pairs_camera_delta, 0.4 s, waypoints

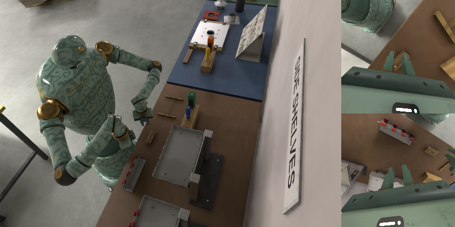R -181 166 1130, 25 59 77, -31 -71 64, 22. L -155 62 1457, 8 60 80, 99 -17 3, 22. Base. Camera 1273, -7 -60 -80

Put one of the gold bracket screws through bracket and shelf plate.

R: position x=+0 y=+0 z=+0 | L: position x=+0 y=+0 z=+0 | base forward=+34 left=+21 turn_left=-6.1
